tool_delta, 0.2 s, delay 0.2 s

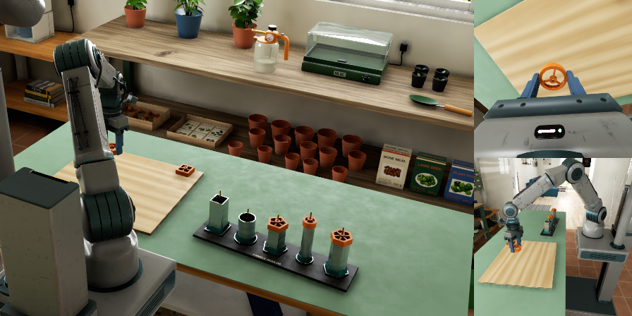R -343 933 1685, -1 100 0, 80 1 -60, 54. Base. Camera 1047, 3 49 87, 100 -6 0

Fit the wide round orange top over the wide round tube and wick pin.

R501607477499500500490 B500500500
